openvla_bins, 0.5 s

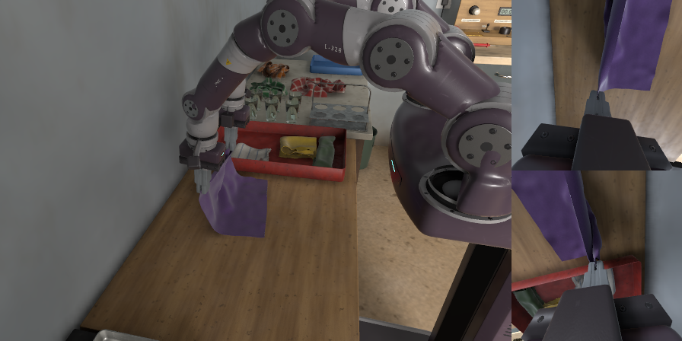R -74 -76 1057, -6 83 55, -97 -19 18, 3. L -129 39 875, -7 80 59, 96 21 -17, 3. Base. Camera 1419, -2 -84 -55

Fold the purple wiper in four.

127 129 129 128 129 130 1 127 129 129 128 128 128 0 128 128 128
